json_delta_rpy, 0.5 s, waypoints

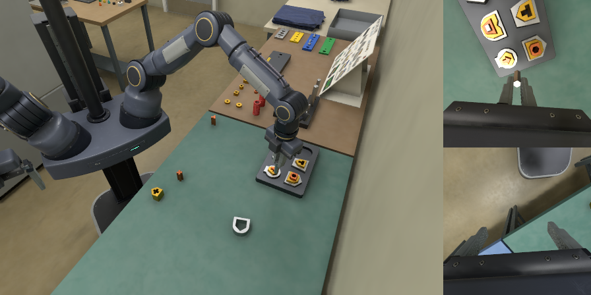R 352 -273 240, 0 0 -100, 0 100 0, 110. L 562 416 125, 0 -1 -100, 100 5 0, 12. Base. Camera 950 -57 807, -58 38 -72, 55 83 -1

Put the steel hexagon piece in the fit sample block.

{"right": {"position": {"x": -0.1, "y": -0.4, "z": -0.1}, "rotation": {"roll": -0.1, "pitch": -0.1, "yaw": 0.0}}, "left": {"position": {"x": 34.9, "y": 55.7, "z": -13.0}, "rotation": {"roll": 0.2, "pitch": -0.4, "yaw": -3.3}, "grip": 0.00}, "base": {"forward": 0.6, "left": -0.8, "turn_left": -0.1}}
